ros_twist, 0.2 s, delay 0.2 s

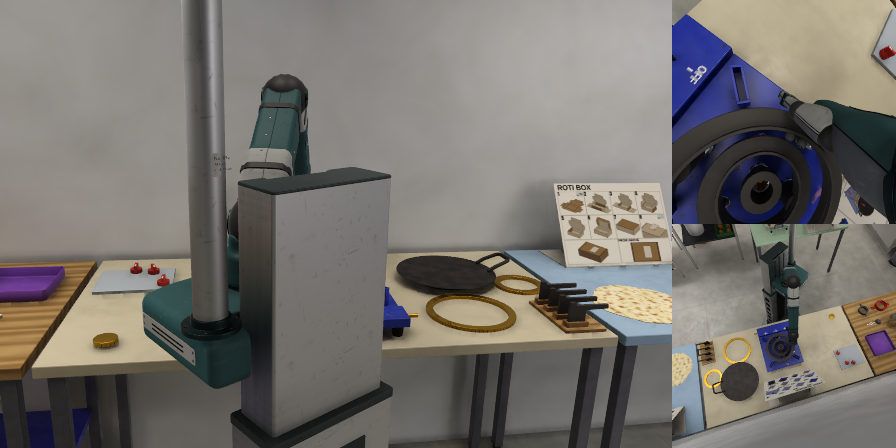R 392 -392 913, -39 -45 -80, 52 60 -60, 0, tips 63 96 80, 22 56 93, 5 53 86. Base. Camera -774 576 1464, 72 -65 -26, -67 -75 3

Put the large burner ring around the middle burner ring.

twist: {linear: {x: 0.004, y: -0.001, z: -0.001}, angular: {x: 0.00, y: 0.00, z: 0.00}}
gripper: {position: 0.000}
thumb: {thumb_x: 0.000, thumb_y: 0.000, thumb_z: 0.000}
index: {index_x: 0.000, index_y: 0.000, index_z: 0.000}
middle: {middle_x: 0.000, middle_y: 0.000, middle_z: 0.000}
cmd_vel: {linear: {x: 0.000, y: 0.000}, angular: {z: 0.00}}
